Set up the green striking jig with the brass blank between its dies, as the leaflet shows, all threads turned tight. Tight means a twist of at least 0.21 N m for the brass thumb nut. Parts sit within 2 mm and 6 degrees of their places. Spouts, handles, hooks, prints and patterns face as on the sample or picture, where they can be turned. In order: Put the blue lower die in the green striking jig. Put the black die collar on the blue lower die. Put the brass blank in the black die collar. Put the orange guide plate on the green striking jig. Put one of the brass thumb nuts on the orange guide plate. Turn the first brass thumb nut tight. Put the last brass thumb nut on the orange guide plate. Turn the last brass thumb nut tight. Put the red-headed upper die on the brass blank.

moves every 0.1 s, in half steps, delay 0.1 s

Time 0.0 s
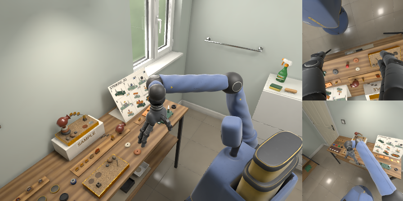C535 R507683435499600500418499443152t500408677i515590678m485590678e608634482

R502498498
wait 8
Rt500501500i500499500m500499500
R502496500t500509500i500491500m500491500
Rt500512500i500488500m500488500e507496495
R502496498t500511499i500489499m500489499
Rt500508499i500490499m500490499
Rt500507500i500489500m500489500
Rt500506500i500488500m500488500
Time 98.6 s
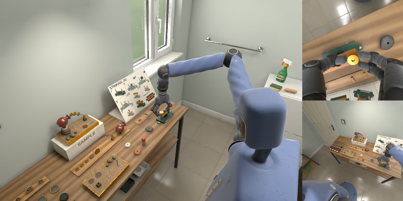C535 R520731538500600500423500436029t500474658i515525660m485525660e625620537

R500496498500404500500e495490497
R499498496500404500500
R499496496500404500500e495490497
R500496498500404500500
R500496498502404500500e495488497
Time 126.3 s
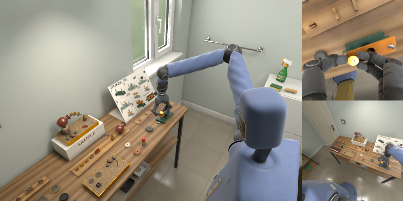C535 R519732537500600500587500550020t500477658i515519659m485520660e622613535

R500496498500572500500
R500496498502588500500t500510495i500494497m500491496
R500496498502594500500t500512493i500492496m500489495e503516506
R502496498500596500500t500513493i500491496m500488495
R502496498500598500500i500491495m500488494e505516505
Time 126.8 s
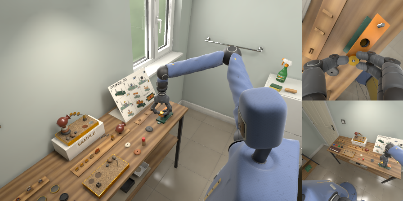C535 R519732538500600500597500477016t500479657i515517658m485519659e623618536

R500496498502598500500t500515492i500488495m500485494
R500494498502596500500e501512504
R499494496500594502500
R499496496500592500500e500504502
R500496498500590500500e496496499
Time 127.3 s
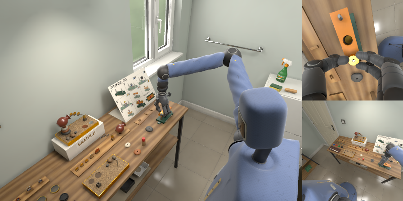C535 R519732538500600500542500409015t500480657i515517659m485519660e624620537

R497496496502592500500
R497496496502596500500e499514504
R498496498500598500500
R498496498500598500500e498510502
R498496498502596500500
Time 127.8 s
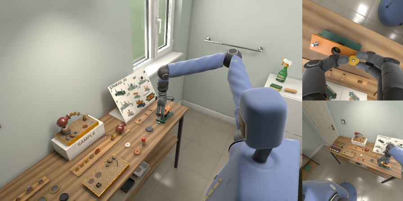C535 R520732538500600500456500410015t500480657i515517659m485518660e625622537

R498496498502598500500
R496496499500598500500e499512504
R496496499500598500500
R496496499500598500500e496508503
R496496501500600500500
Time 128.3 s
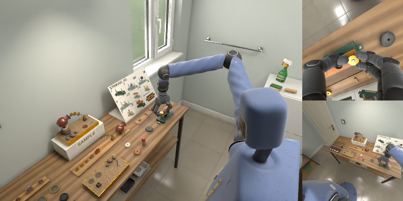C535 R520732537500600501402500478016t500478658i515515658m485519660e625625538

R497496505500596500500e496508503
R499494506498582500500
R499494508498562500500
R499494506498536500500
hold
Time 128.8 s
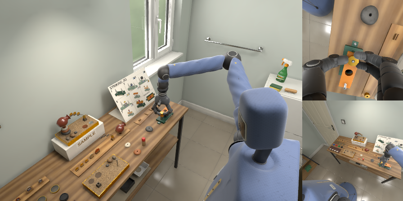C535 R519732536500600501412499547015t500478658i515512658m485520660e625626539

hold
Rt500512494i500496497m500489495
R501494506t500504498i500499499m500496498
Rt500499500i500501500m500501500
Rt500498500i500503500m500502500
Rt500497500i500504500m500503500
Rt500496500i500507500m500504500
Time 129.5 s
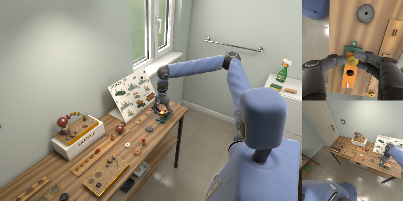C535 R519732537500600500413500549020t500475658i515513658m485522661e625626539

Rt500495500i500513501m500504500
Ri500515501
Rt500500501i500513501
Rt500502500i500504501m500500499
Ri500498501
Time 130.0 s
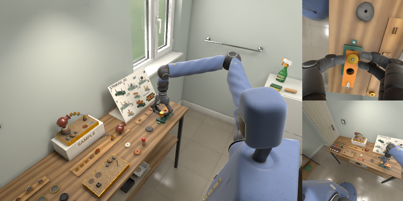C535 R520732538500600500413500549033t500472659i515529659m485526661e626626539

hold
R499494496
R500486498
R502476500502496500500e501486496
R503462506507478503500e510464488
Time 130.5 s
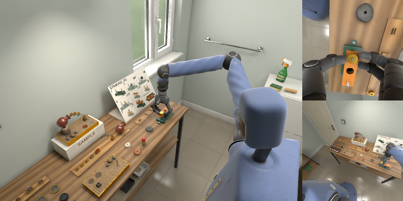C535 R520730538500600500412500548030t500473658i515526660m485525660e626625538

R504454514513458506500t500497500i500503500m500503500e524462486
R508460523519446507500e537484492
R509474531524442508500e546508497
R506484539525440504500e540510498
R506492548524438500500e534514499
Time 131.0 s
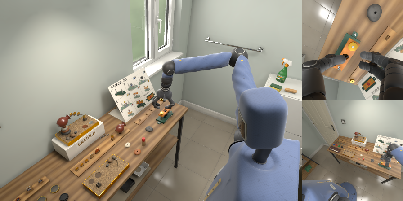C535 R521721546490598515401490501036t500470658i515528660m485528660e635620536

R505500554519436495500e526514500
R503506558517436491500e516514501
R504510560514436488500e507512503
R504514560514436486500e503512504
R502516562512436486500e496508503
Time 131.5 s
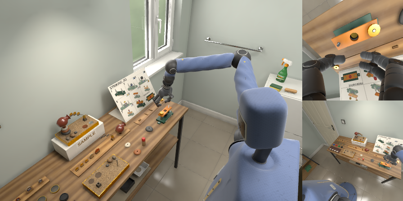C535 R522724562487597522418502443036t500470658i515529660m485528660e638623536

R502518564512436484500e495522507
R500520565512436484500e491530509
R503524566508436485500
R501524567501436482500
R501524569495436479500
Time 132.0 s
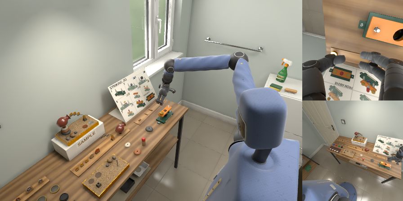C535 R522731581489597520467515407036t500470658i515529660m485528660e634626538

R499528571487438480500e422490507
R500528573483442481500e406492505
R499528571483450484500e402520510
R500528561486458490500
R502522540493470495500
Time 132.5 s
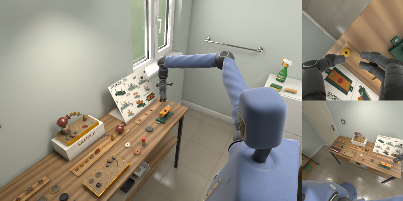C535 R523740600499600501518501402036t500470658i515529660m485528660e612627539

R501510520498484498500
R501502506500494500500
R500498500502498500500
hold
hold
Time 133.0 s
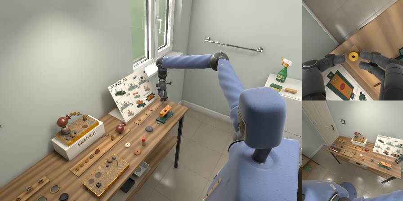C535 R523742603500600500526500403036t500470658i515529660m485528660e608628539

hold
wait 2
R501500496
R503506495
R503514495
R503518495t500506500i500496500m500496500
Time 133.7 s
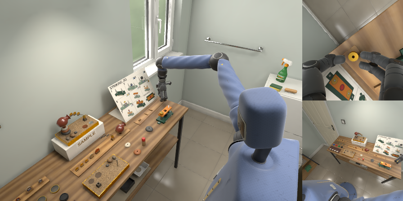C535 R523744603500600500526500403036t500470658i515529660m485528660e608629540

R502514498t500513500i500488500m500488500
R502508498t500508500i500491500m500492500
Rt500501499i500499499m500500499
Rt500502497i500500497m500499497
R500500498t500508495i500496496m500495496
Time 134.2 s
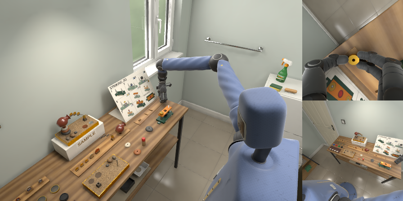C535 R523747603500600500526500403023t500477658i515522660m485523660e608630540

R500498498i500494497
Rt500509497i500492498m500491498
hold
hold
Rt500509497i500492497m500490497
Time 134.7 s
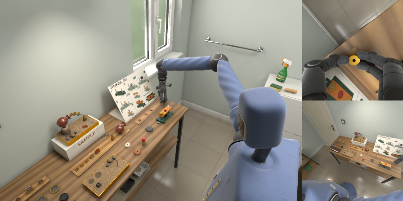C535 R523747603500600500526500403018t500480657i515520659m485521659e608630540

R502496498t500510496
R501488496500498500500i500492497m500490496
R503478491500494500500
R506464477505480503500
R512454462511466504500e561498500
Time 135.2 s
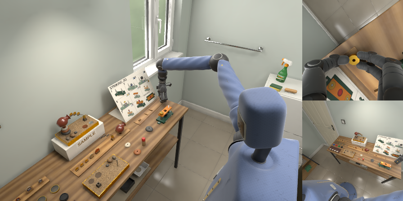C535 R523745602500600500529500404018t500480657i515520659m485521660e612628539

R518446448517452503500e581502499
R519448442521442503500e584496495
R517452441518438501500e578494492
R517456441516436497500e563492490
R515460445511434494500
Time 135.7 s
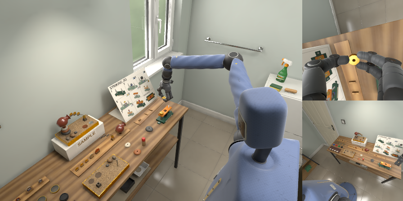C535 R527732589493599515571516432018t500480657i515520659m485521660e634626538

R516462447507436491500
R516464447504436489500
R516466449504436487500e521488493
R516468449504434487500e519486493
R516472447502434488500e517490493
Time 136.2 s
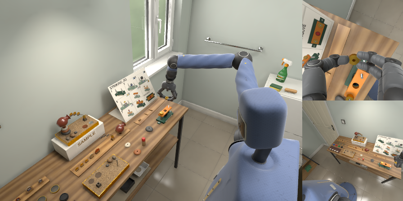C535 R532723575492598518599511487018t500480657i515520659m485521660e643623535

R516478447500434488500
R514486449498436486500
R514494451492436485500
R513504455487436484500e488490500
R510514462486438486500e480488501
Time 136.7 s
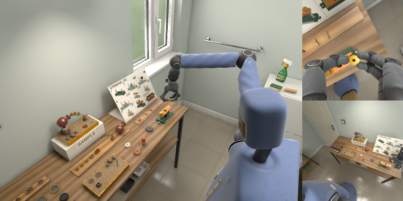C535 R536720561494599511588500547018t500480657i515520659m485521660e645622534

R507520468484442488500
R505520479489456492500
R504518489493474497500
R503510495498488498500
R502500498
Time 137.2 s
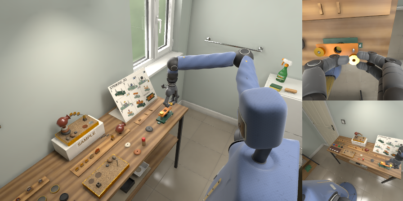C535 R537726556500600500563500578018t500480657i515520659m485521660e641621535

hold
hold
hold
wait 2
R498496498
R492498501
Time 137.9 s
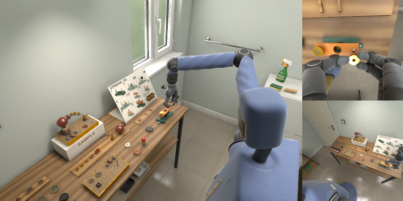C535 R537726556500600500562500578018t500480657i515520659m485521660e641621535

R487498506498500500500
R483500509
R486504504
R494506501500500500500
R500508498
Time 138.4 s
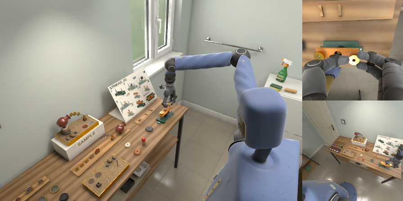C535 R534728558501600499562501578018t500480657i515520659m485521660e637620535

R502510498
R501510496
R499508496
R500502498
hold
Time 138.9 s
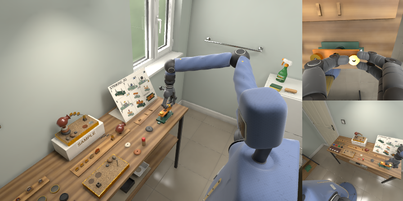C535 R534730558501600499562501578018t500480657i515520659m485521659e636621536

hold
R500498498500522500500e496500501
R500498498500550500500
R500498500500574500500
R500498500500588500500e503514504
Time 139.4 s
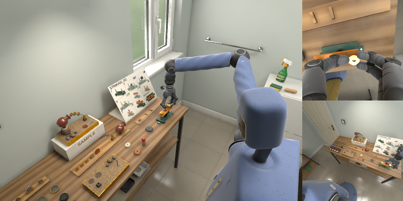C535 R534730558500600499584501554018t500480657i515520659m485521659e637622536

R500498500500596500500
R500498500502596500500
R500498500502598500500e503514504
R500498500500598500500
R500498500500596500500e498508502
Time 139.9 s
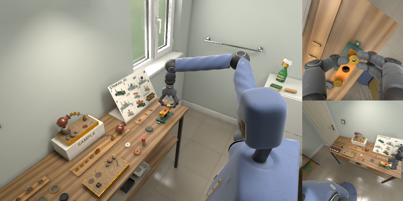C535 R533731559499600499594501466018t500480657i515520659m485521659e638626537

R502498500500596500500t500509497i500491496
R502498500500596500500
R502498500500598498500e499514504
R502498500500598498500
R502498500500596498500e498506502
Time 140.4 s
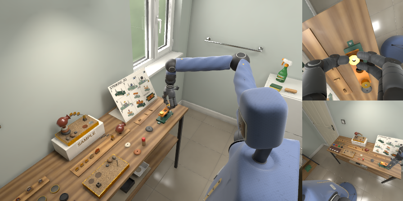C535 R534731560499600500531500405017t500481658i515520659m485521659e639628537

R504498499500596500500
R504498497500598500500
R504498497500598498500e498508502
R504498497500598498500
R501498496500594500500e502510502
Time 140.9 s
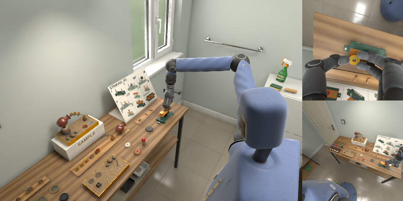C535 R535731559500600500443500418017t500481658i515520659m485521659e639630538

R501498496500594500500
R501498496500594500500e502508502
R501498496500592500500
R501498496500592500500e502508502
R501498496498594500500e500502500
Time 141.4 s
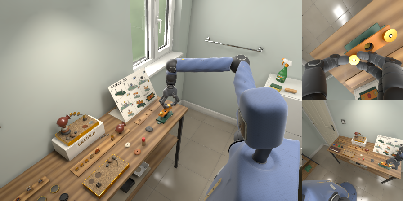C535 R535731559500600501400500490017t500481658i515520659m485521659e640632538

R499498496498594500500
R499498496500594500500e496502501
R499498496500594500500
R499498496500588500500e502506502
R499498496500572500500
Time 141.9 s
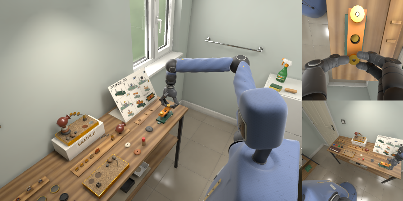C535 R535731558500600500428500570017t500480658i515519659m485520659e640632538

R499498496500552500500e498500500
R500498498500526502500
hold
hold
Rt500508497i500492496m500492497
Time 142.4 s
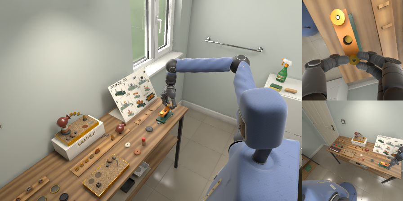C535 R535731558499600500447500585017t500480658i515519659m485520659e640632538

R500498498500498500500t500503499i500497499m500497499
R500498498500490500500t500499500i500501500m500501500
R502498498500480500500t500498500i500502500m500502500
R502498498500466500500t500497500i500503500m500503500
R500498500500448500500t500496500i500504500m500504500
R500496500500428500500e498496500
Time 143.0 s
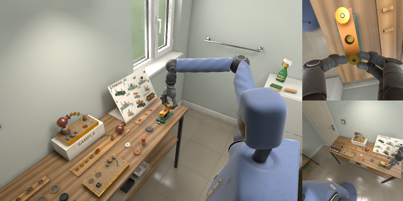C535 R535731558500600500431500573023t500477658i515522660m485523660e640632538

R500496498502412500500m500501500
R500496498502404500500t500499500e498492498
R500498500500404500500t500499500
R500496500500404500500t500499500e496492499
R500496498500404500500
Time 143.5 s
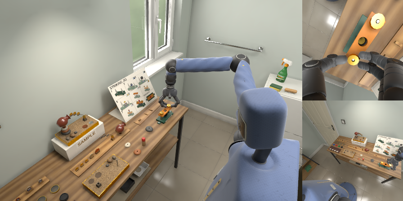C535 R535731559500600500400500498028t500474658i515525660m485525660e639630538

R500496498500404500500i500501500
R500496498500404500500m500501500e498498500
R500496498500402500500
R500496498502404500500e498490498
R500498498502404500500
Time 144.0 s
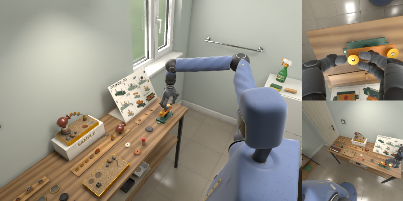C535 R535731559500600500441500420029t500474658i515526660m485526660e639628537

R499496496500402500500e498492498
R500496498500404500500
R500496498500404502500e498494498
R499498496500404500500
R499496496500404500500
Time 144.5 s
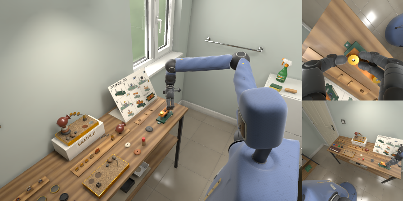C535 R534731559500600500528500404030t500474658i515526660m485526660e638625537

R500496498500406500500e496492499
R500496498500406502500
R499496496502404502500
R501498494502404500500e496492499
R499498496500404500500
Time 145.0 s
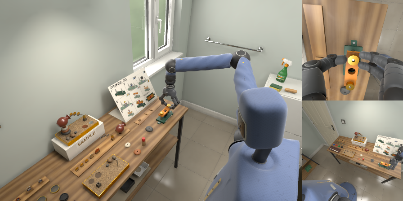C535 R534731559499600500592501462030t500474658i515526660m485526660e638623536

R499496496500404500500e496492499
R501498496500406500500t500504500i500496500m500496500
R501498496500420500500t500505500i500495500m500495500e498492498
R502500498500440500500
R500496498500466500500t500498500i500495500m500495500
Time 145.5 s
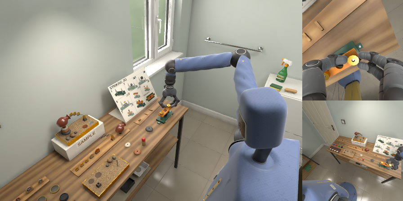C535 R534731558500600500591500542023t500477658i515522660m485522660e637620535

R502496498500494500500t500498500i500501500m500501500
R502496498500524502500t500503498i500498498m500497498
R502496498502548500500t500507497i500496498m500495498e500508502
R500496498500570500500i500495498
R500496498500586500500t500507498i500495499m500495499e498508502
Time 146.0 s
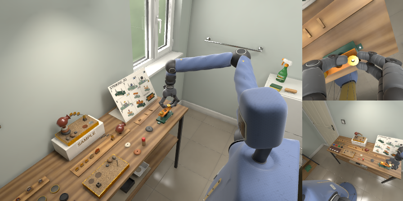C535 R534731558500600500596500528019t500478658i515519659m485519659e637621536

R502498500500594500500t500507497i500494498m500495498
R500496500500594500500t500508496i500494498m500494498
R502498500500596500500t500510495i500492497m500493497e501514504
R502498500500594500500t500511494i500492496m500492496
R502496498500594500500
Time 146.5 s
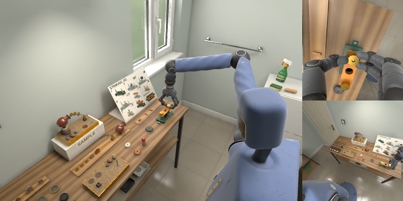C535 R534731559500600500583500444016t500479658i515518659m485518659e638624536

R502496498500594500500t500512494i500490496m500490496e501512504
R502496498500596500500
R502496498500594500500m500491497
R502496498500594500500e500510502
R502496498500594500500t500510496i500491497m500492497
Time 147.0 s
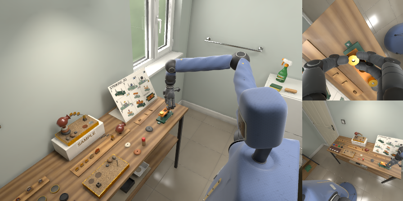C535 R534732559500600500509500400016t500479657i515518659m485518659e638627537

R501496496500594500500i500492497
R501498496500594500500t500509496m500493497e498508502
R501498496500594500500t500509496i500493497
R501498496500594500500t500508496m500494497
R501498496500594500500i500494497e498510502
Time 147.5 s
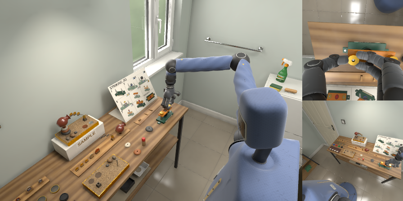C535 R535731559499600500428500430016t500479658i515518659m485518659e639629537

R499498496500594500500t500507496
R499498496500594500500t500508496
R499498496500596500500i500493497m500494498e498508502
R499498496500596500500
R499498496500594500500t500509496
